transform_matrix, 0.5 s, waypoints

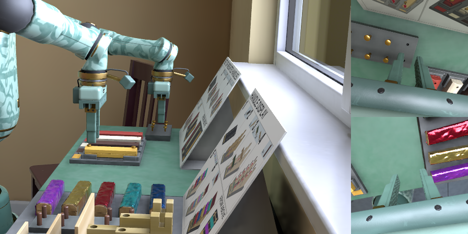R 338 -328 127, 0 0 -100, -23 -97 0, 39. L 586 106 72, 0 0 -100, -23 -97 0, 22. Camera 235 -1672 460, 21 95 -21, 98 -21 4
right matrix: 0.972 -0.233 0.002 0.338 -0.233 -0.972 0.000 -0.328 0.002 0.000 -1.000 0.127; gripper: 0.039
left matrix: 0.973 -0.231 -0.002 0.586 -0.231 -0.973 0.001 0.106 -0.002 -0.001 -1.000 0.072; gripper: 0.022

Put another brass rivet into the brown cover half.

right matrix: 0.972 -0.233 0.002 0.338 -0.233 -0.972 -0.001 -0.328 0.002 0.000 -1.000 0.127
left matrix: 0.973 -0.231 0.001 0.609 -0.231 -0.973 0.004 0.149 0.000 -0.004 -1.000 0.062
